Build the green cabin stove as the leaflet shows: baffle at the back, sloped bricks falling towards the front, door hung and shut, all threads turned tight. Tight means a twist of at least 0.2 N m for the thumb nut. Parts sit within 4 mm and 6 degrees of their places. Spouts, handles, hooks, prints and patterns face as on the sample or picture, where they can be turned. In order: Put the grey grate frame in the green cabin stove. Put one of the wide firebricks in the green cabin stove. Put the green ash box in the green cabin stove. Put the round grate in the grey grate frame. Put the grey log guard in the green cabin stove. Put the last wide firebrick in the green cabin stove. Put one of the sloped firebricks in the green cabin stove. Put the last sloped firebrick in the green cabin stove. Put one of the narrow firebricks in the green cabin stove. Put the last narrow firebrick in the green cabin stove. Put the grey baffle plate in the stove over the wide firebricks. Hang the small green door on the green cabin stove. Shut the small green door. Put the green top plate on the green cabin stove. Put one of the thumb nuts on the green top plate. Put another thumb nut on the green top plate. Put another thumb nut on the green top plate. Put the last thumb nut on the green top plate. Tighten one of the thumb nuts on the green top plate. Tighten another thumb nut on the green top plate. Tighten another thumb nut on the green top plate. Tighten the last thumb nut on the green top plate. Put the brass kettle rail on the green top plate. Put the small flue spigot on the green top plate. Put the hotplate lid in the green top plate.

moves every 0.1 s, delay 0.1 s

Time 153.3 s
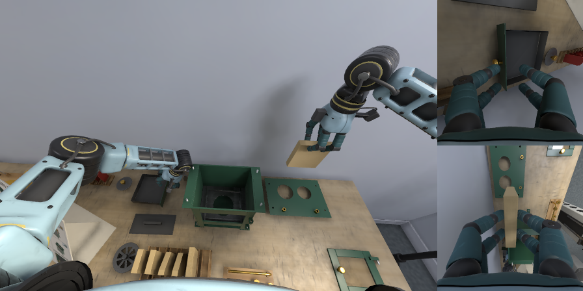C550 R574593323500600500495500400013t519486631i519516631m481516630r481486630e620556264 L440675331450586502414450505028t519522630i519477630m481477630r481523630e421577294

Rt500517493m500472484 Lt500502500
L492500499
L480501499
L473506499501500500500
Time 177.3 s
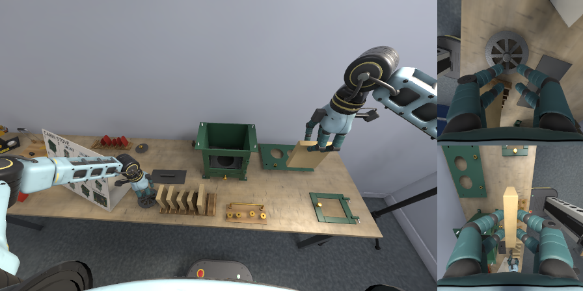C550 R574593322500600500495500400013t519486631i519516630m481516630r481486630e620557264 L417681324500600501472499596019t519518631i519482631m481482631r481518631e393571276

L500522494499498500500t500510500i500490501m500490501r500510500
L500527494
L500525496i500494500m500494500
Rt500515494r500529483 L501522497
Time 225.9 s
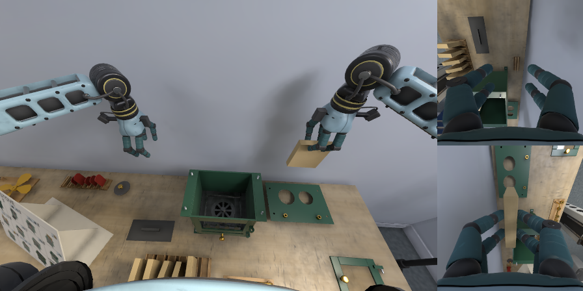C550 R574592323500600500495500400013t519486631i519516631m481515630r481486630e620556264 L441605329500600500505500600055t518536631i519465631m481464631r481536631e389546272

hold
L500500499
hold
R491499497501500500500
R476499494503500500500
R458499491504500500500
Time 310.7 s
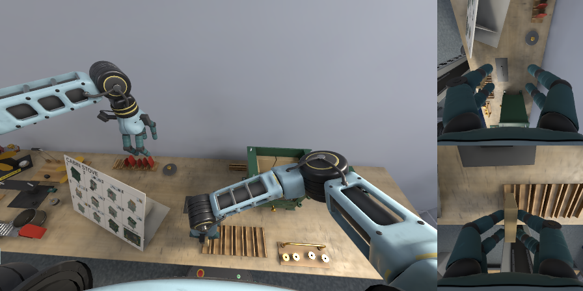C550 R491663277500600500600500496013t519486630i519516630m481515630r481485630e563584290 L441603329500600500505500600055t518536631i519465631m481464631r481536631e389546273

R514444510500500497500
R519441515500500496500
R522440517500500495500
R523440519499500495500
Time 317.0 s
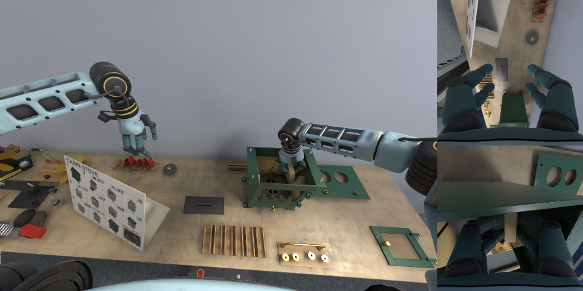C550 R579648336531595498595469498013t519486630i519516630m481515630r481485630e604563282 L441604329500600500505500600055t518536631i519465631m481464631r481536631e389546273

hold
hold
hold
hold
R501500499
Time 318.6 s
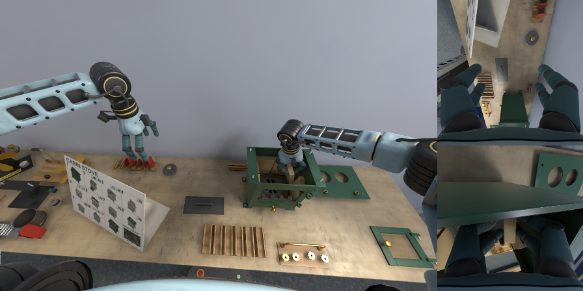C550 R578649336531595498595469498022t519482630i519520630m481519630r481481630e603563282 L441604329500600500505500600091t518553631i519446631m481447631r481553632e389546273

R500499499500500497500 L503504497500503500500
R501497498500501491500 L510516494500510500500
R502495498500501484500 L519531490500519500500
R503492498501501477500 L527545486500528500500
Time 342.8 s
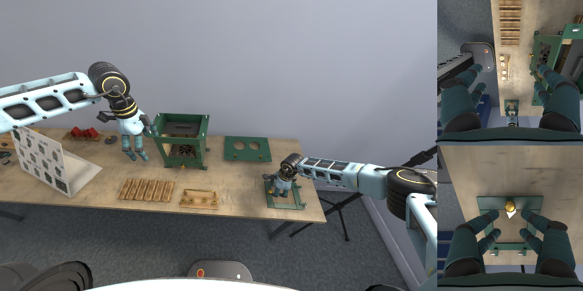C550 R572685328500600500505500600034t519475631i519525631m481525631r481475631e602581277 L441603329500600500505500600088t518552631i519448631m481448631r481552631e389546272

R500520499
R500517499
R500511498
hold
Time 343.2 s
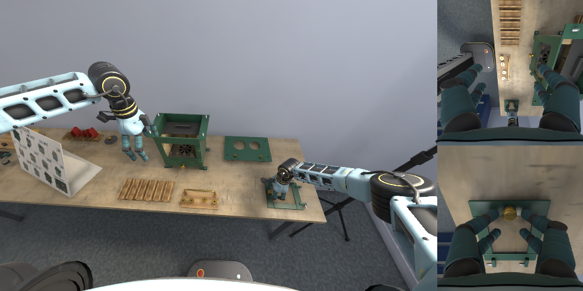C550 R572692328500600500505500600034t519475631i519525631m481525631r481475631e598586278 L441603329500600500505500600088t518552631i519448631m481448631r481552631e389546272

hold
hold
Rt500505500i500495500m500495500r500505500
hold
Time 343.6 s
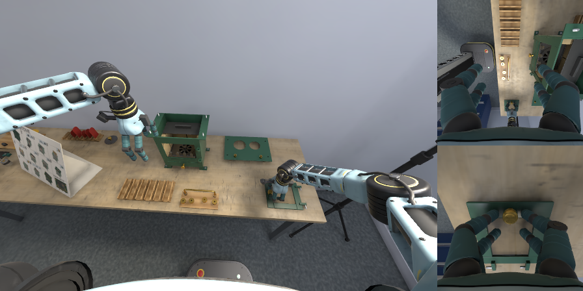C550 R572694328500600500505500600034t519475631i519525631m481525631r481475631e598586278 L441603329500600500505500600088t518552631i519448631m481448631r481552631e389546272

Rr500505500
Rt500505500i500495500m500495500r500505500
Rt500505500i500495500m500495500r500505500
Rt500505500i500495500r500505500
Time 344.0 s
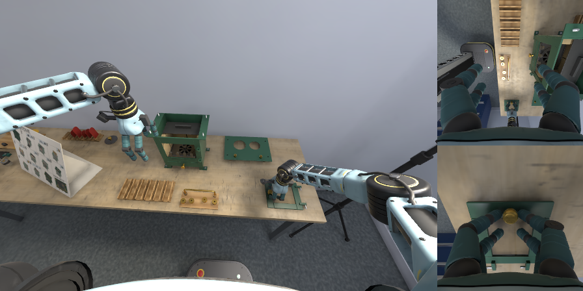C550 R572694328500600500505500600022t519481631i519519631m481519631r481481631e598586278 L441603329500600500505500600088t518552631i519448631m481448631r481552631e389546272

Rt500505500i500495500m500495500r500505500
Rt500505500i500495500m500495500r500505500
Rt500505500i500495500m500495500r500505500
Rt500505500i500495500m500495500r500505500
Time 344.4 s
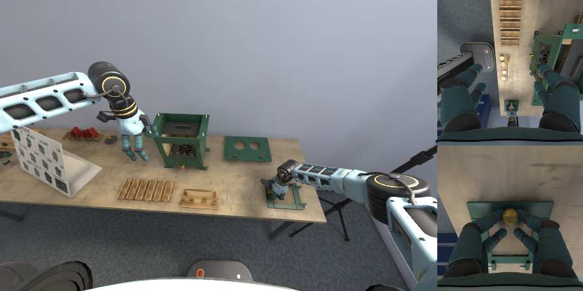C550 R572694328500600500505500600011t519487631i519514631m481513631r481487631e598586278 L441603329500600500505500600088t518552631i519448631m481448631r481552631e389546272

R500500499t500501500i500500499m500495500r500505500
Rm500495500r500505500
Rt500499499i500500499m500495500r500505500
Rt500501500i500499500m500499500r500501500
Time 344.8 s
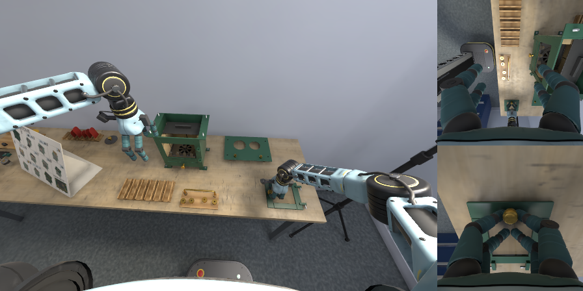C550 R572694328500600500505500600010t519488631i519514631m481508631r481492631e598586278 L441603329500600500505500600088t518552631i519448631m481448631r481552631e389546272

Rt500505498i500492498m500494497r500506497
Rt500510497i500486495m500488494r500512494
Rt500512495i500483492m500485491r500516491
Ri500484493
R501495500m500486492
R503488500t500507498i500489496m500491496r500509496
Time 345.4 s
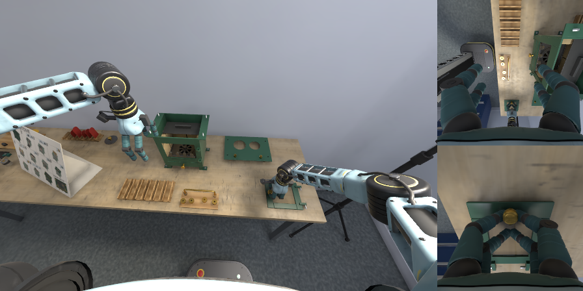C550 R572694328500600500505500600006t519490630i519512630m481506630r481495630e597586278 L441603329500600500505500600088t518552631i519448631m481448631r481552631e389546272

R506479499t500506498i500491497m500492497r500507497
R509471498t500507498i500489496m500490496r500509496
R512466498t500509496i500487494m500488494r500511494
R516463498t500510495i500485493m500487493r500513493
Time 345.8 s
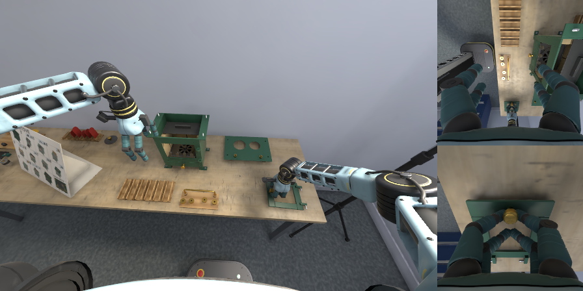C550 R573690327501600500505500600007t519489631i519512631m481506630r481495630e601583277 L441603329500600500505500600088t518552631i519448631m481448631r481552631e389546272

R520461498t500511495i500483492m500485492r500514492
R524459497
R527460497
R530463497
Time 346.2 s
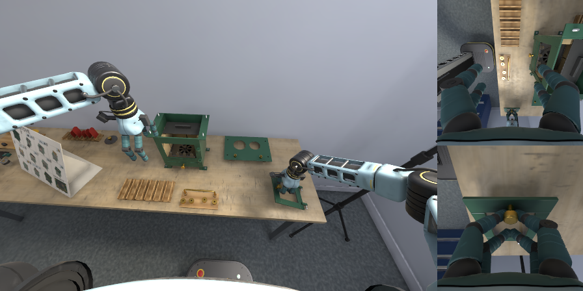C550 R579677327500600501505499600005t519490630i519512631m481506630r481495630e610575273 L441603329500600500505500600088t518552631i519448631m481448631r481552631e389546272

R533467497 L500499498
R535470497e516484484
R537475497e513486487
R538479497
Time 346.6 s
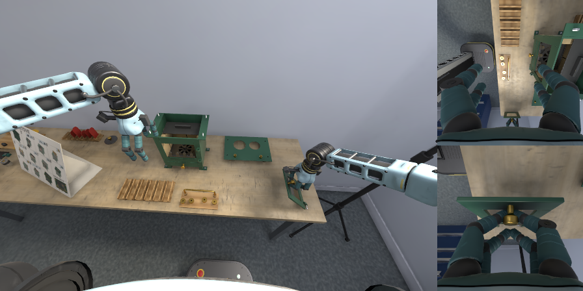C550 R589667327500600501505499600001t519492630i519509630m481506630r481495630e617569267 L441603329500600500505500600088t518552631i519448631m481448631r481552631e388546272

R537483497i500489495r500515493
R535487496
R528485497
R519478497t500507497r500515492
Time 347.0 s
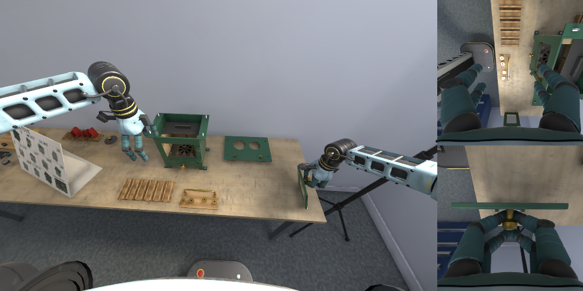C550 R603660326500600500505500600000t519494629i519505628m481506630r481495630e621566262 L440603329500600500505500600088t518552631i519448631m481448631r481552631e388546272

R512471499
R506467498
R502469498
R500479498
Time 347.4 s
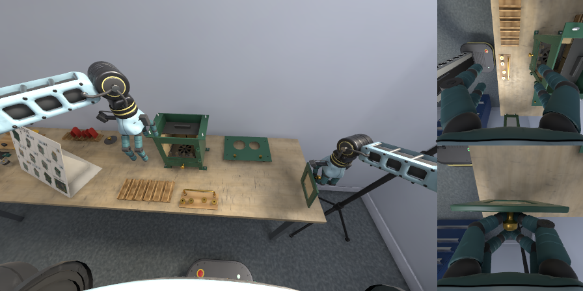C550 R608654326500600500505500600000t519495629i519506629m481506630r481495630e622563258 L440603329500600500505500600088t518552631i519448631m481448631r481552631e388546271

R499488499
hold
hold
hold
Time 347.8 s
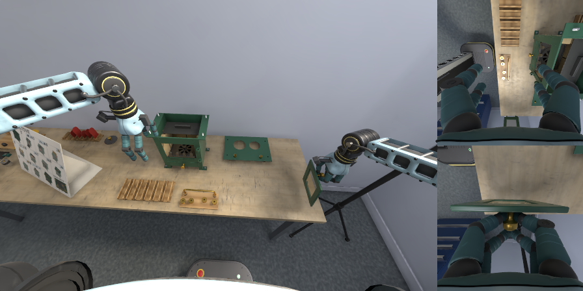C550 R609648326501600500505500600000t519495629i519506629m481506630r481495630e623562257 L440603329500600500505500600088t518552631i519448631m481448631r481552631e388546272

R496493498500506501500 L504503496500500494500t500493500i500505500m500505500r500494500
R493490497500511501500 L510507494501501488500t500487500i500511500m500512500r500488500
R490487496500517501500 L516512492501502482500t500487500i500511500r500488500
R489486496500521500500 L520514491501502478500t500488500i500511500m500511500r500488500
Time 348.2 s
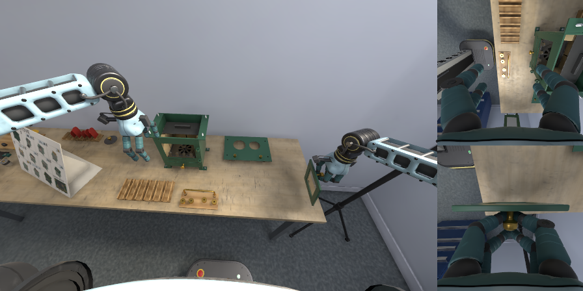C550 R608648326500600500510500599000t519495629i519506629m481506630r481495630e623561256 L442604328506600500505500600079t518546631i519451631m481452631r481548631e387547271

R488485496500523500500 L522515490501502477500t500488500i500511500m500511500r500488500
R488485497500523500500 L523516490501502476500t500488500i500511500m500512500r500488500
R488485497500524501500 L523516490501502475500t500495500i500512500m500512500r500489500
R487485496500524501500t500508496m500484492 L523516490501502475500t500495500i500505500m500505500r500495500
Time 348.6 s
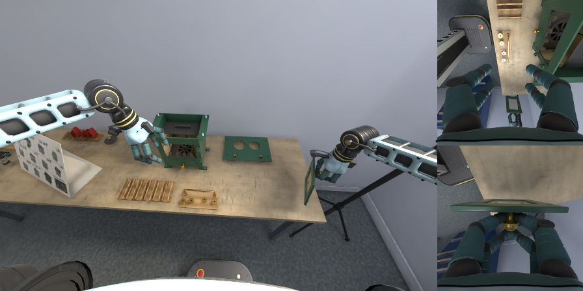C550 R605644325501600500535500593000t519495629i519506629m481506630r481495630e624561256 L451610326531595501507497600050t518531631i519464631m481465631r481534631e384551266

R487485496500524501500 L523516490501502475500i500506500m500505500r500495500
R487485496500523500500 L523516490501502475500t500497500i500505499m500505499r500495499
R488485496501523500500 L524516490501502475500t500491498i500514497m500514497r500486497
R488485496501523500500e500495501 L524517491501502475500t500499500i500502500m500501500r500499500
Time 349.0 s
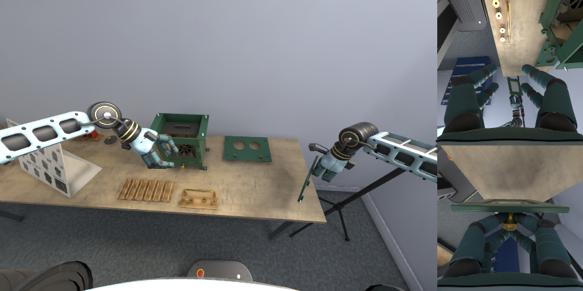C550 R601640324500600499561500580000t519495629i519506629m481506630r481495630e624560255 L460615323557582500509493599038t518526631i519472631m481472631r481527631e382556263

R489485496501524501500e500494501 L524517491501502475500t500502500
R488485496500524501500 L524517491501502475500m500495501
R488485496500524501500 L524517491501501475500
R487486496500523500500 L524518490501501475500
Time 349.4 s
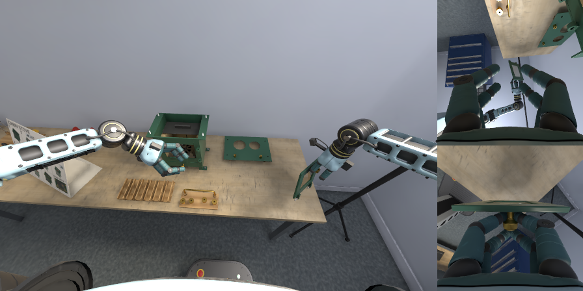C550 R598637323501600500578500562000t519495629i519506629m481506630r481495630e625558255 L468620321576565499509490599033t518525631i519476631m481476631r481524631e382562263

R487486497500523500500 L524518490501501476500
R487486497501523500500 L524518490502502476500
R487486497501524500500i500491496r500516492 L525517491501502475500
R487487496501524500500 L526517490501502475500
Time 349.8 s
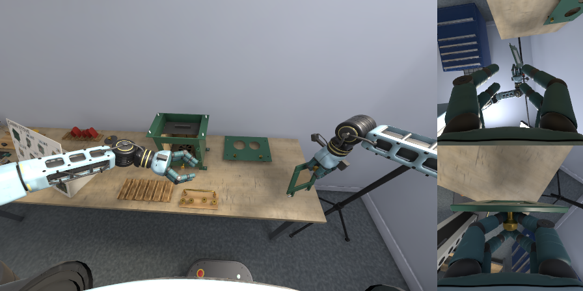C550 R593633322500600499594500535000t519495629i519507629m481506630r481495630e625558255 L479626318593538498508486599036t518526631i519474631m481474631r481525631e385571265

R487487496500524501500 L530517490501501476500e525540512
R487488497500524501500 L535516490501501477500
R486488497500523500500 L538512492501500483500
R486488497501523500500 L537507493501500489500
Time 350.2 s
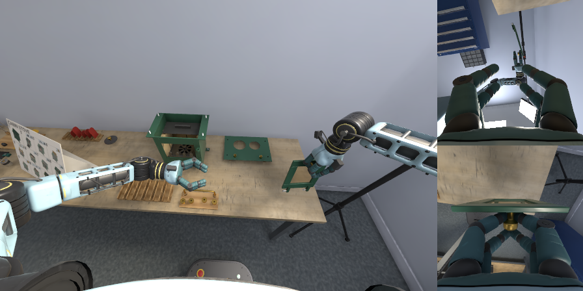C550 R589630321500600499600500506000t519495629i519507630m481506630r481495630e624557256 L489632315599510495506483598036t518526631i519474631m481474631r481525631e392584268

R486488497501523500500 L525503495
R486489496501524500500 L512501497
R485489496501524500500
R485489497500524500500
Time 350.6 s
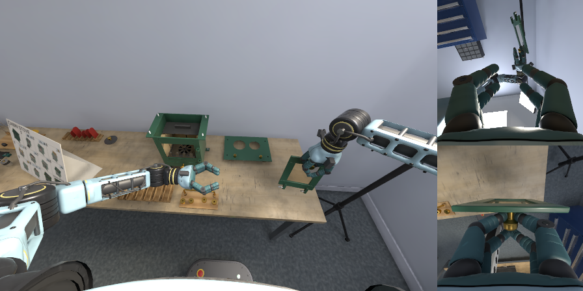C550 R585627321500600499598500478000t519495629i519507630m481506630r481495630e624557257 L499633314600500495504482598036t518526631i519474631m481474631r481525631e398591271

R484490497500523500500
R485490498500523500500
R485491498501523499500e497497508 L499499498
R485491498501524499500e497496508
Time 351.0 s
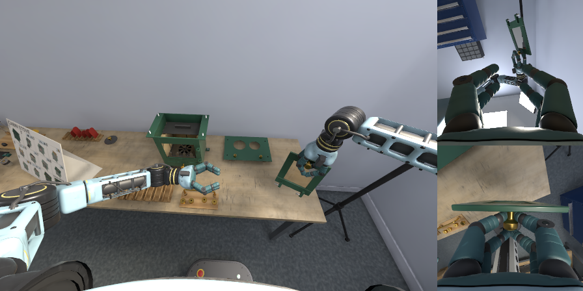C550 R580625320499600499588500452000t519495629i519507630m481506630r481495630e623557258 L499633314600500496504482598036t518526631i519474631m481474631r481525631e399591271

R484492497501524499500e496497508
R484492497501524500500e495497508
R483492497501523500500e495497508
R484492497501523500500e495498509
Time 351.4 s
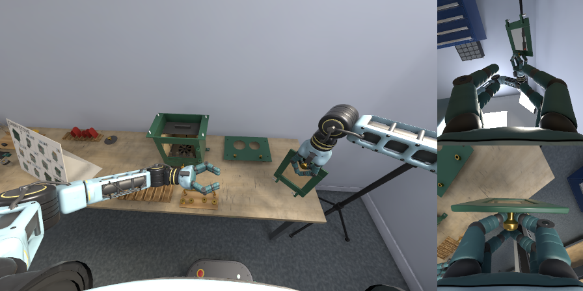C550 R575624320500600500570500429000t519495629i519507630m481506630r481495630e622556261 L499633314600500496504482598036t518526631i519474631m481474631r481525631e399591271

R484493497500523499500e494498510
R484493498500522499500t500509495i501490496e494497510
R489494498500516499500
hold
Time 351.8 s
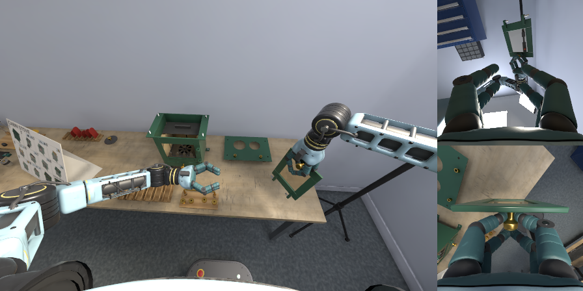C550 R570623320500600500548500412000t519495629i519507630m481506630r481495630e620555263 L499633314600500496504482598036t518526631i519474631m481474631r481525631e399591271

R497496498501503500500
hold
hold
hold
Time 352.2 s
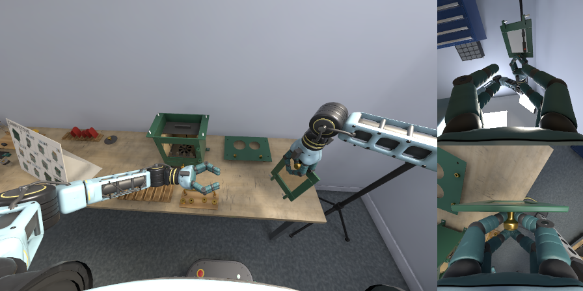C550 R568622319500600500542500409000t519495629i519507630m481506630r481495630e620555264 L499633314600500496504482598036t518526631i519474631m481474631r481525631e399591271

hold
hold
R498495498 L498499498
hold
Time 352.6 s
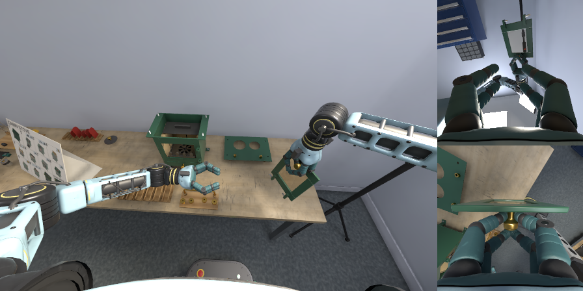C550 R568622319499600500542500409000t519495629i519507630m481506630r481495630e620555264 L499633314600500496504482598036t518526631i519474631m481474631r481525631e399591271

hold
hold
R494495498500508499500
R489494498500516499500
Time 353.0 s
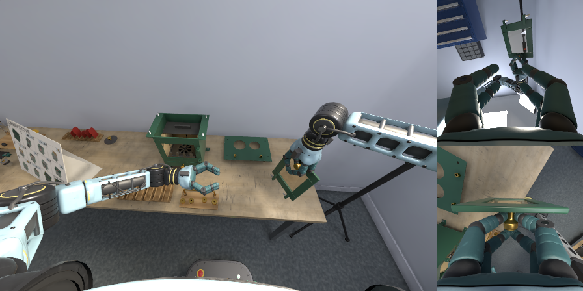C550 R568622319500600500542500409000t519495629i519507630m481506630r481495630e620555264 L499633314600500496504482598036t518526631i519474631m481474631r481525631e399591271

R485493498500521499500
R483493498501523499500
R483493498501524499500
R483493497500524499500
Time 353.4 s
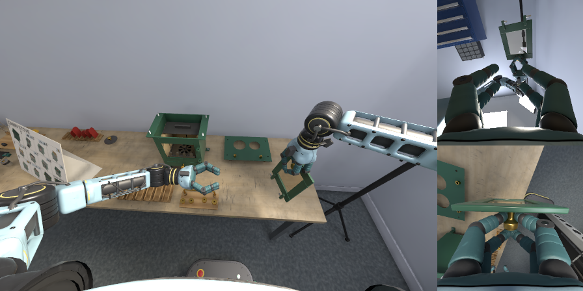C550 R564621319500600500521500402000t519495629i519507630m481506630r481495630e618555266 L499633314600500496504482598036t518526631i519474631m481474631r481525631e399591270

R484493497500524500500
R484493497500523500500
R484493498500523500500
R484493498500523499500
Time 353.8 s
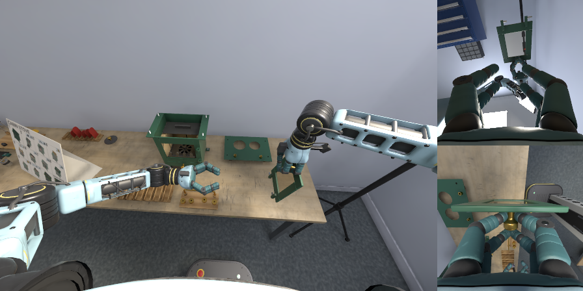C550 R559620319500600500496500400000t519495629i519507630m481506630r481495630e616555269 L499633314600500496504482598036t518526631i519474631m481474631r481525631e399591270

R484493498500524499500
R484493497500524499500e492497510
R484493497500524500500e491496510
R484493498500523500500e491496510
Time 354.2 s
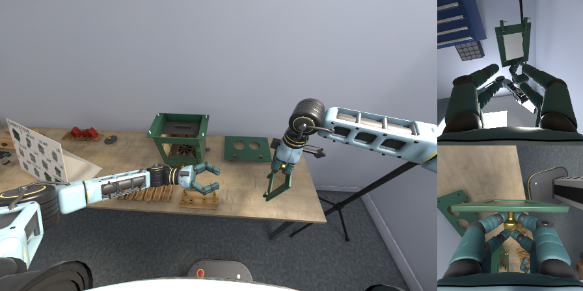C550 R554619319500600500468500405000t519495629i519507630m481506630r481495630e614554272 L499633314600500496504482598036t518526631i519474631m481474631r481525631e399591270

R484493498500523500500e491498510
R484493498500523499500e491499510
R484493497500524499500e490496510
R484494498500524499500
